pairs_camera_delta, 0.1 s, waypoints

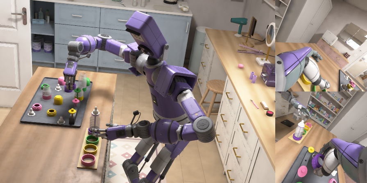R -379 -35 2093, -10 88 46, -16 44 -88, 48, tips 15 12 124, 24 74 126, 6 76 125, -10 42 56. L -181 183 1814, -72 -7 69, 67 -28 68, 78, tips 15 0 124, 24 -93 126, 6 -93 125, -10 -40 66. Base. Camera 1155, 10 -88 -46

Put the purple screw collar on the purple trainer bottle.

R: position x=+22 y=+7 z=-34 rotation rx=+0.9 ry=-8.4 rz=-4.7 grip=-14 thumb thumb_x=+1 thumb_y=+13 thumb_z=-2 index index_x=-1 index_y=-7 index_z=-1 middle middle_x=+0 middle_y=-6 middle_z=-1 ring ring_x=+0 ring_y=+0 ring_z=+1 | L: position x=+5 y=-11 z=+52 rotation rx=-0.3 ry=+4.1 rz=+2.5 thumb thumb_x=+0 thumb_y=+0 thumb_z=+1 index index_x=+0 index_y=-1 index_z=+0 middle middle_x=+0 middle_y=+0 middle_z=+0 ring ring_x=+0 ring_y=+1 ring_z=+0 | base forward=+0 left=-1 turn_left=+0.0
